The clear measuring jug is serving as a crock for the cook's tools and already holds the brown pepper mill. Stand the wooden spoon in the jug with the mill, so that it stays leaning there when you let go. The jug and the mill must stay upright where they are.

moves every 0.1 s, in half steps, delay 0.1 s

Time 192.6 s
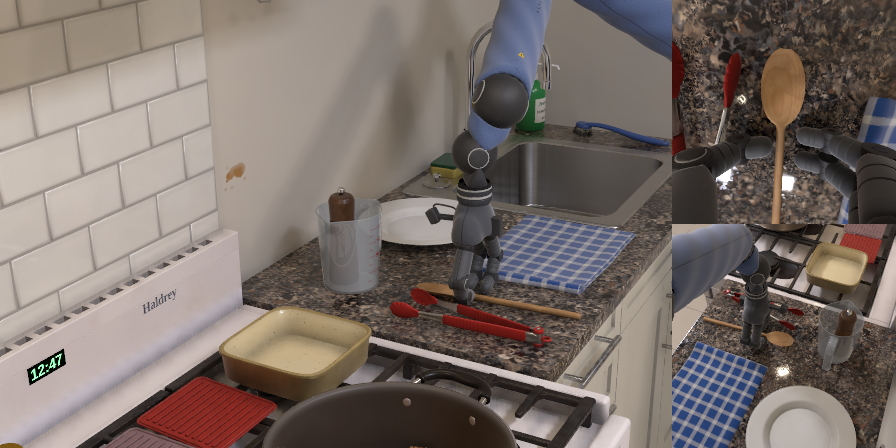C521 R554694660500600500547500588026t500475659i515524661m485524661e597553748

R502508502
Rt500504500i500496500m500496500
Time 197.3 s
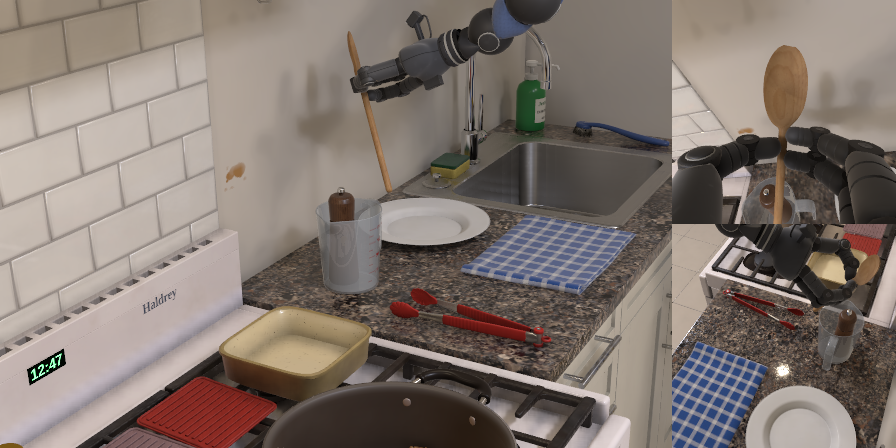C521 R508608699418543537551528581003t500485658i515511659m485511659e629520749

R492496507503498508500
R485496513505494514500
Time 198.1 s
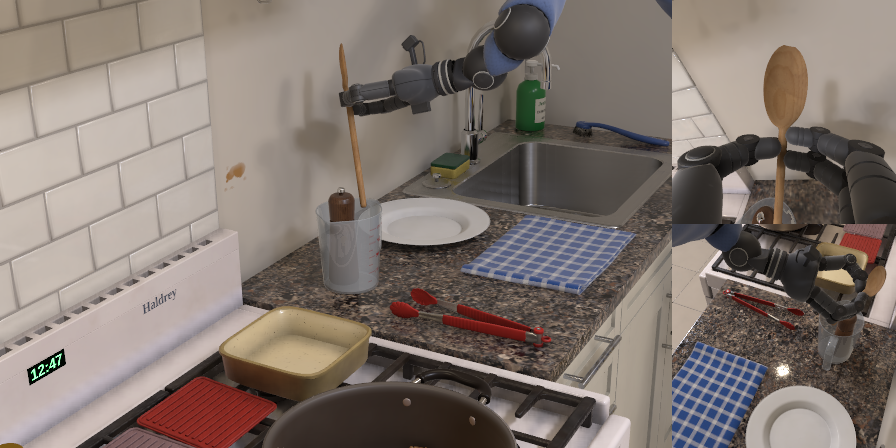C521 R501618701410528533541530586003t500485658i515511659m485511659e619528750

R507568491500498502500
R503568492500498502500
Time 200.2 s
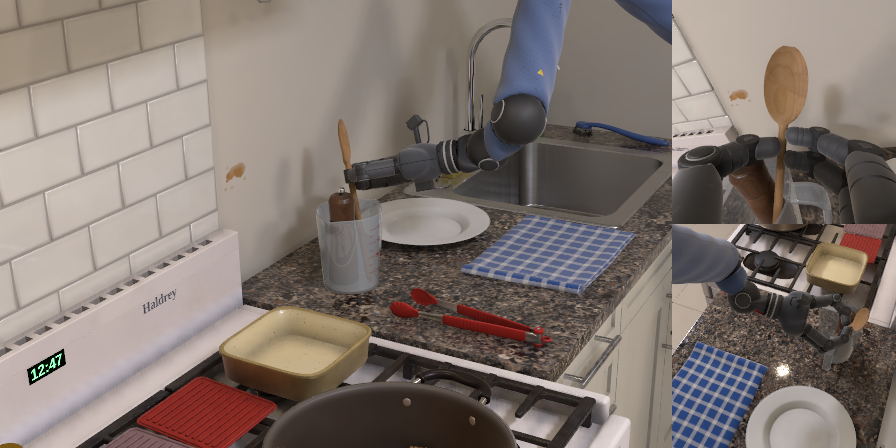C521 R502649697408527530538531587003t500485659i515511659m485511659e605541736

Rt500506497i500495498m500495498
Rt500500499i500499500m500499500
Rt500498500i500502500m500502500
Rt500497500i500503500m500503500
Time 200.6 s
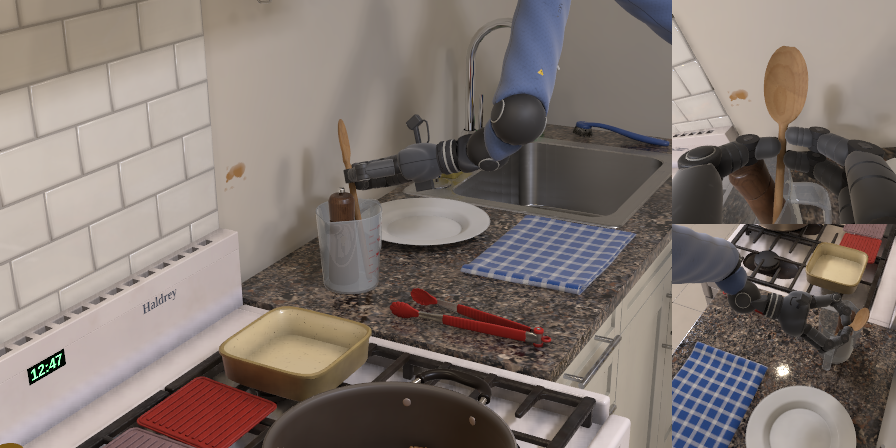C521 R502649697408527530538531587004t500484659i515511659m485511659e605541736

Rt500496500i500505500m500505500
Rt500491500i500510500m500510500
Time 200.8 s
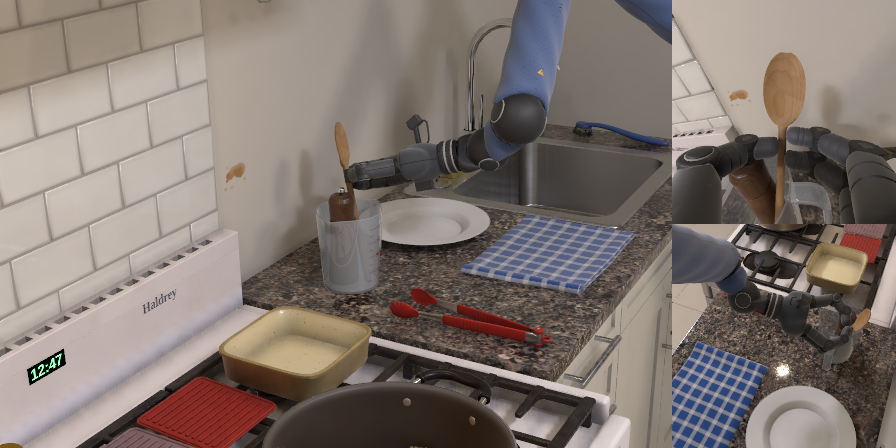C521 R502649697408527530538531587008t500483659i515513659m485513659e605541736

Rt500490501i500513501m500513501
hold
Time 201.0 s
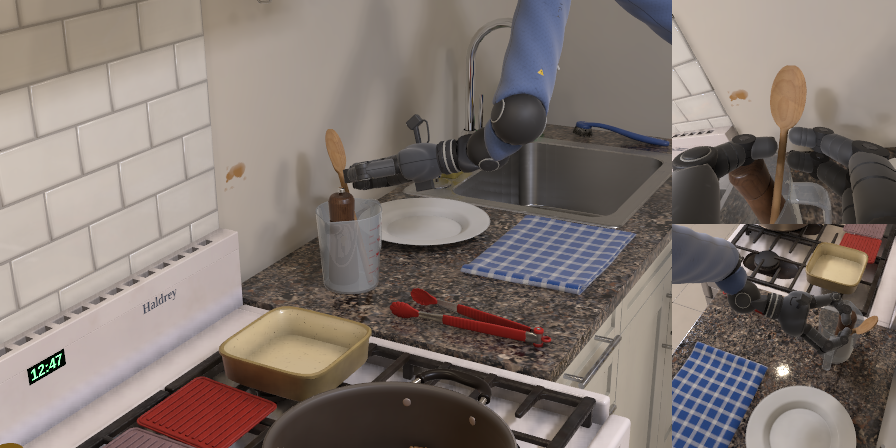C521 R502649697408527530538531587019t500477659i515518659m485518659e605541736

Rt500496500
Rt500499499
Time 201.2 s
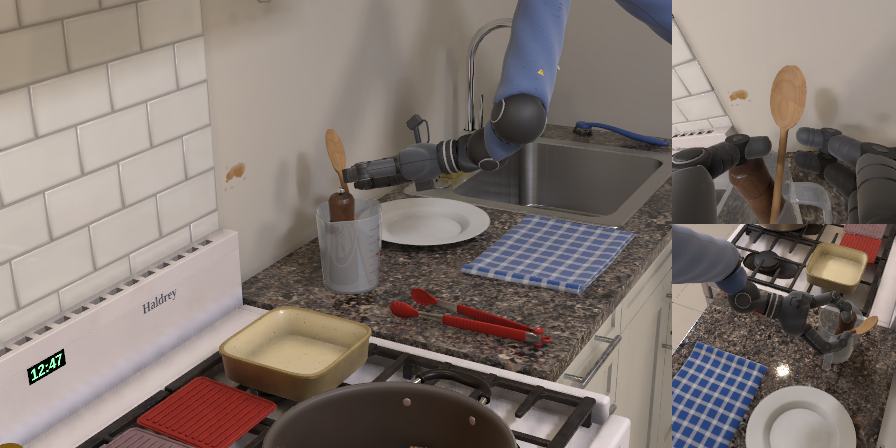C521 R502649697408527530538531587031t500472659i515526660m485526660e605541736

hold
hold
R510494499t500494500i500506500m500506500
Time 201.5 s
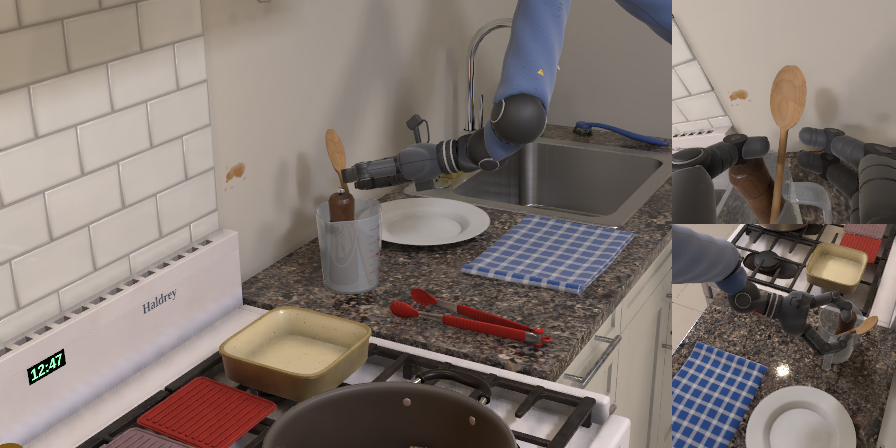C521 R502649697408527530538531587032t500472658i515526660m485526660e605541736

R524490494
R539484489
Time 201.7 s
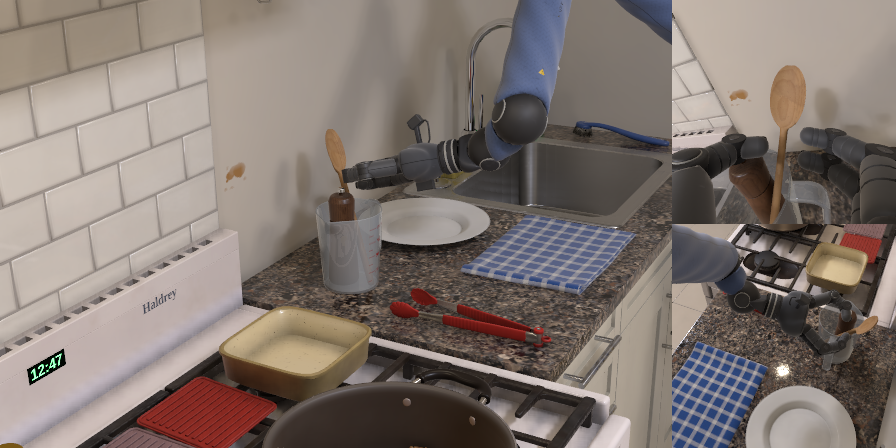C521 R503649697408527530538531587040t500468658i515530660m485530660e605540736

R553476484500498498500
R561464482498496494500
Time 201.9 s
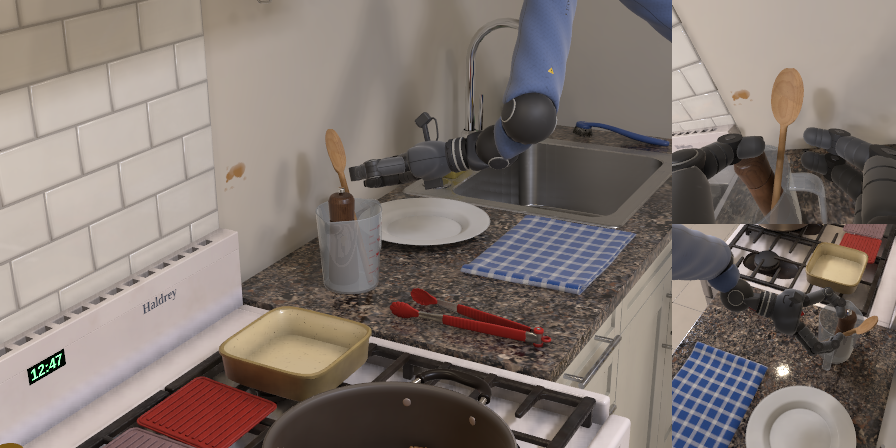C521 R508647695408527529537531588043t500466658i515532660m485532660e607537735

R565450481497492488500
R563438484495488482500e556456582
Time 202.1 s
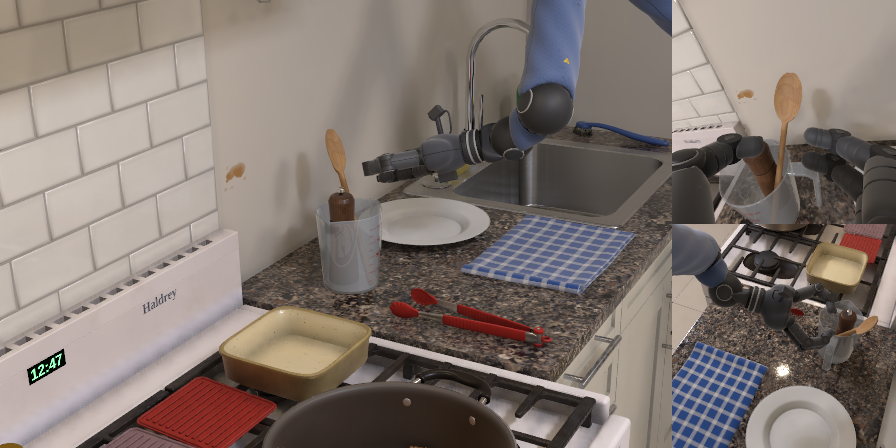C521 R515642693409531526536530588044t500466658i515532660m485532660e612533740

R559436486493486480500e563458598
R551438486493486482500
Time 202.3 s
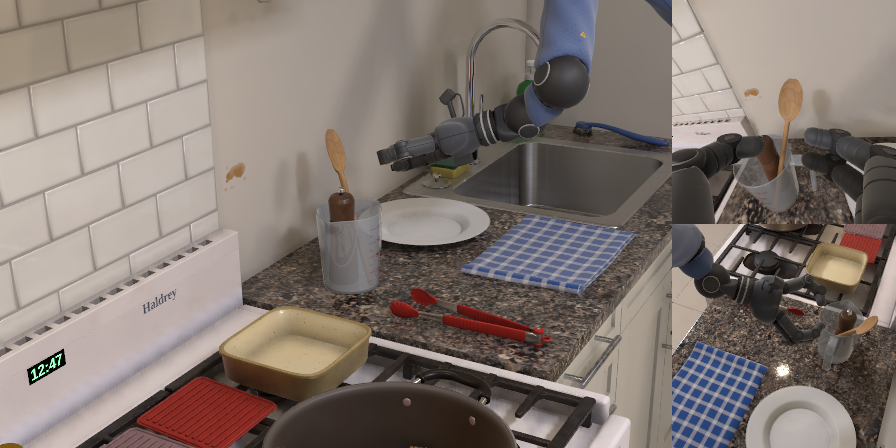C521 R521636691410537521533530589044t500466658i515532660m485532660e619528749

R543450487495488484500
R529466490497492488500
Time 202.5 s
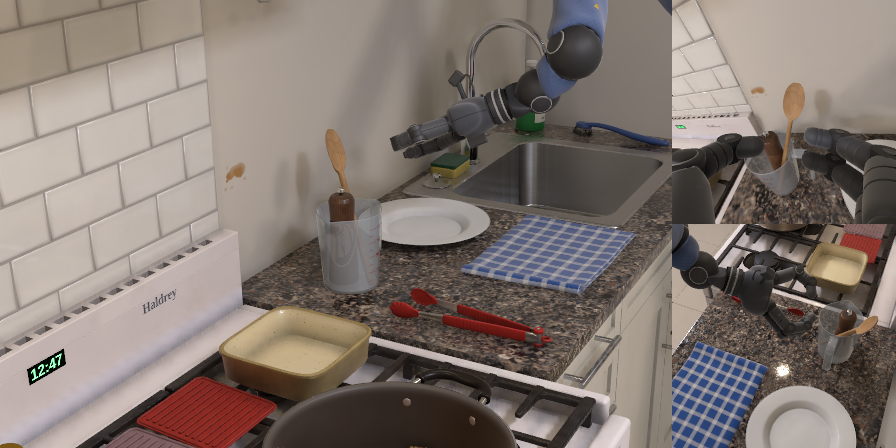C521 R525631690411542516531530590044t500466658i515532660m485532660e624526758

R514482495
R504492498500498498500
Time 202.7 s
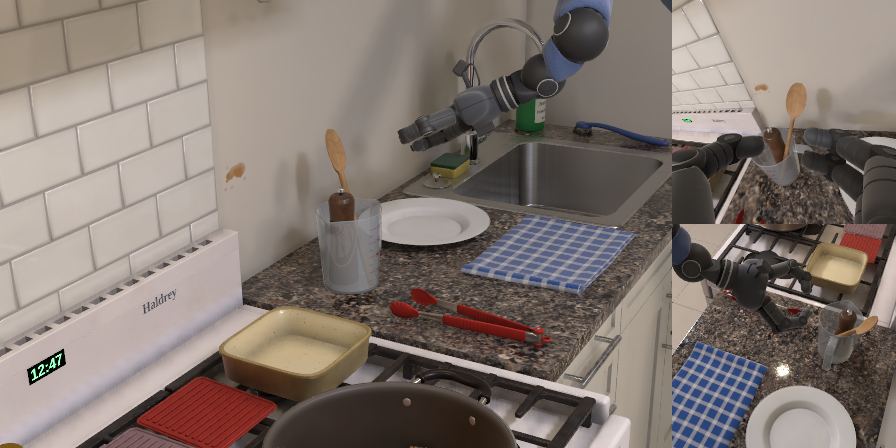C521 R527629689412545515530530591044t500466658i515532660m485532660e625526761

hold
R504496502
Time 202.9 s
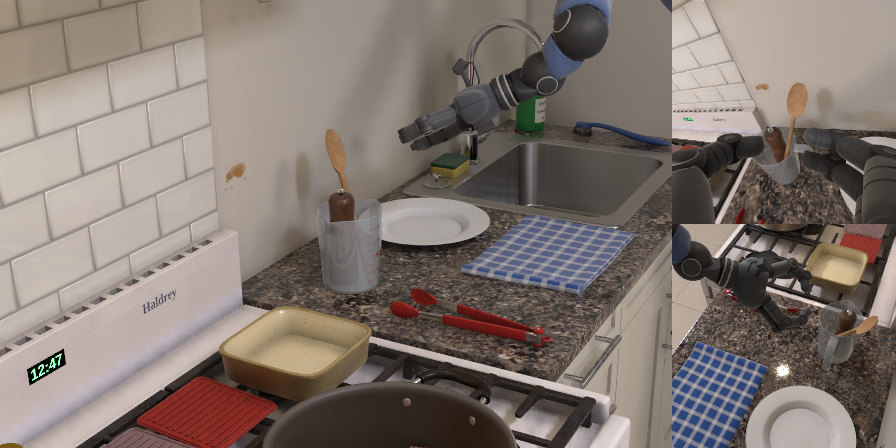C521 R527629689412545514530529591044t500466658i515532660m485532660e625526761

hold
hold
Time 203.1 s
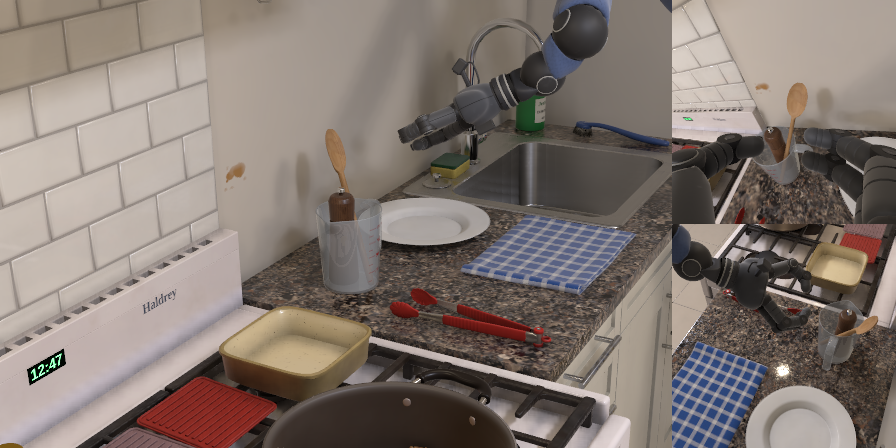C521 R527629689412545514530529591044t500466658i515532660m485532660e626526762

hold
R504496502
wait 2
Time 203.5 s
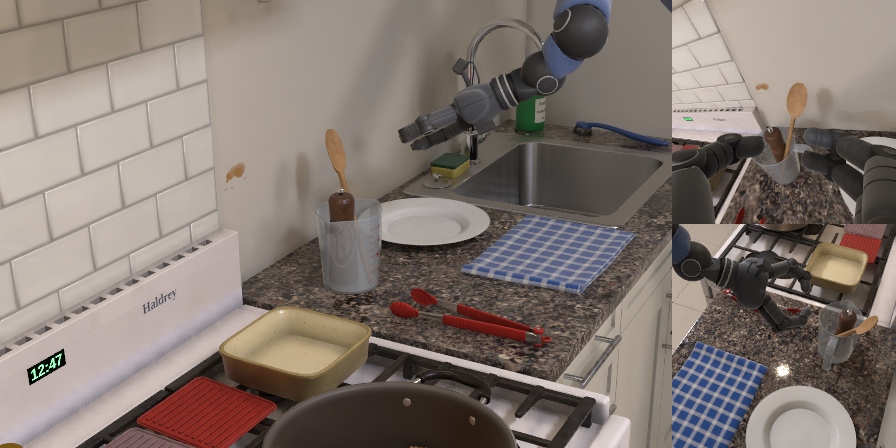C521 R527629689412545514530529591044t500466658i515532660m485532660e626526762

hold
hold
